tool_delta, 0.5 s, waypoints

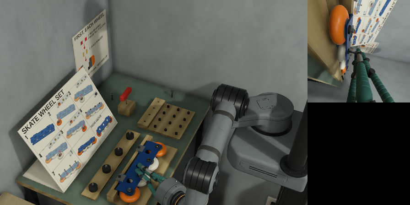R -34 1218 1020, -64 12 76, -67 -57 -48, 10. Base. Camera 1304, 1 66 75, 100 -1 0

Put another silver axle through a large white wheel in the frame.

R505497501500500500495
